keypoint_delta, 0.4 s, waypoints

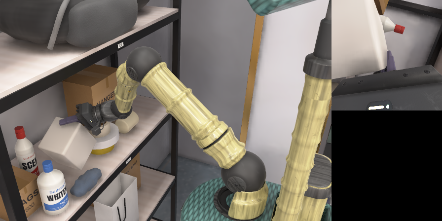R -371 608 1011, -96 27 -2, -23 -86 -46, 4. Camera 1887, 0 48 88, 100 0 0

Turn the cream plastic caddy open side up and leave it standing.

R483487465511520522509535519
